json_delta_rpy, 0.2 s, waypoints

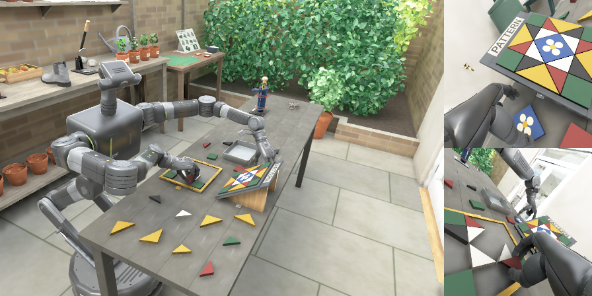R 393 120 41, 25 25 -93, 66 67 36, 21, tips 15 25 124, 24 60 125, 6 63 125, -11 43 56, -22 42 51. L 655 360 48, 0 0 -100, -84 55 0, 86, tips 15 3 124, 24 -97 125, 6 -97 125, -10 -41 66, -21 -39 59. Base. Camera 960 -853 823, -35 80 -48, 90 43 7

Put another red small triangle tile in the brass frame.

{"right": {"position": {"x": 0.1, "y": 1.3, "z": -10.1}, "grip": 0.07, "thumb": {"thumb_x": 0.4, "thumb_y": 15.3, "thumb_z": -4.0}, "index": {"index_x": -1.2, "index_y": -5.6, "index_z": -1.8}, "middle": {"middle_x": -0.1, "middle_y": -9.4, "middle_z": -4.4}, "ring": {"ring_x": 0.3, "ring_y": -0.1, "ring_z": 0.0}, "little": {"little_x": 0.5, "little_y": -0.5, "little_z": 0.4}}, "left": {"position": {"x": 0.1, "y": 0.0, "z": -0.2}, "grip": 0.90, "index": {"index_x": 0.0, "index_y": -0.2, "index_z": 0.0}, "middle": {"middle_x": 0.2, "middle_y": -0.3, "middle_z": -0.1}, "ring": {"ring_x": 0.0, "ring_y": -0.1, "ring_z": 0.1}, "little": {"little_x": -0.3, "little_y": -0.4, "little_z": -0.2}}, "base": {"forward": 0.1, "left": 0.2, "turn_left": 0.0}}
